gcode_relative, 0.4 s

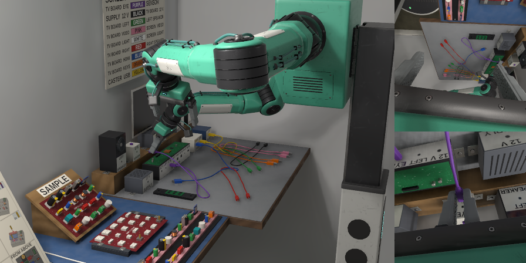R 650 -123 126, 49 0 -87, 1 100 0, 11. L 377 307 389, 3 -51 -86, 99 -11 9, 110. Base. Camera -226 1705 803, 34 -89 -29, -93 -36 1

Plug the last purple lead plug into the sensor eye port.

T1 G91 G1 X16.4 Y0.0 Z-9.8 A0.0 B-0.4 C0.0 S0.0
T2 G91 G1 X-0.1 Y0.7 Z-0.2
